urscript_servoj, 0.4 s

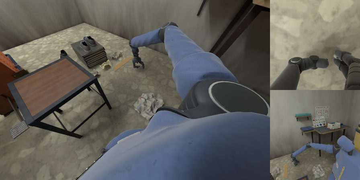R joints 85 41 -122 56 -62 10 -139, 872 -606 27, -4 -11 -99, -37 -92 12, 28, tips 0 22 139, 15 72 176, -15 73 176. Torso joints 49. Base. Head -34 54. Camera 114 -45 854, 48 -32 -82, -56 -83 0
servoj([1.4832, 0.7184, -2.1340, 0.9710, -1.0829, 0.1774, -2.4218])
rq_move(207)
set_thumb([0.000, 0.022, 0.139])
set_index([0.015, 0.072, 0.176])
set_middle([-0.015, 0.073, 0.176])
set_torso([0.049])
set_base([0.000, 0.000, 0.0000])
set_head([-0.6002, 0.9492])

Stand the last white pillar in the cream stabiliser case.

servoj([1.5080, 0.7300, -2.1322, 0.9939, -1.1054, 0.1750, -2.4207])
set_index([0.015, 0.071, 0.176])
set_middle([-0.015, 0.073, 0.177])
set_base([0.000, 0.000, 0.0001])
